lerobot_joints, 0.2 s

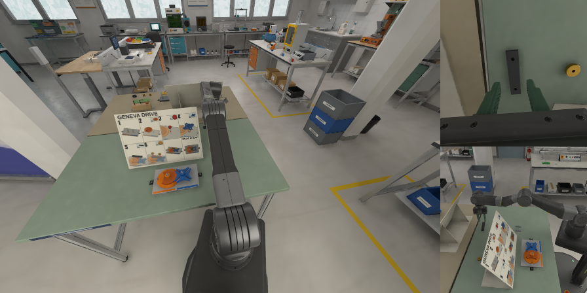R joints -21 80 8 10 94 -99, 792 248 68, -9 15 -99, -86 -51 0, 42. Torso joints 480. Base. Camera -86 17 675, 70 13 -70, 19 -98 0
{"j1.pos": -20.7, "j2.pos": 79.6, "j3.pos": 8.2, "j4.pos": 9.8, "j5.pos": 93.8, "j6.pos": -99.2, "grip.pos": 38, "t1.pos": 479.7, "forward.pos": 0.0, "left.pos": 0.0, "turn_left.pos": 0.0}

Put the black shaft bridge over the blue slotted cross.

{"j1.pos": -21.0, "j2.pos": 79.8, "j3.pos": 10.7, "j4.pos": 9.8, "j5.pos": 91.1, "j6.pos": -99.3, "grip.pos": 38, "t1.pos": 479.6, "forward.pos": 0.0, "left.pos": 0.0, "turn_left.pos": 0.0}
